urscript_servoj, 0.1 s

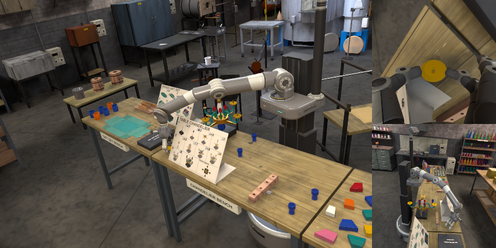R joints 24 84 -32 36 14 78 64, 693 -416 901, 1 0 -100, -64 -77 -1, 48, tips 0 -37 162, 30 100 174, 0 34 165, -30 101 174. Torso joints 915. Base. Camera 1356 1207 1958, -40 -79 -46, -85 51 -14
servoj([0.4150, 1.4665, -0.5641, 0.6227, 0.2436, 1.3601, 1.1189])
rq_move(175)
set_thumb([0.000, -0.037, 0.162])
set_index([0.030, 0.100, 0.174])
set_middle([0.000, 0.034, 0.165])
set_ring([-0.030, 0.101, 0.174])
set_torso([0.915])
set_base([0.000, 0.000, 0.0000])

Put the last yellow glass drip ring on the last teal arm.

servoj([0.3982, 1.3817, -0.5726, 0.6828, 0.2175, 1.4043, 1.0909])
rq_move(200)
set_thumb([0.000, -0.029, 0.160])
set_index([0.030, 0.096, 0.175])
set_middle([0.000, 0.021, 0.160])
set_ring([-0.030, 0.096, 0.176])
set_base([0.000, 0.000, 0.0004])
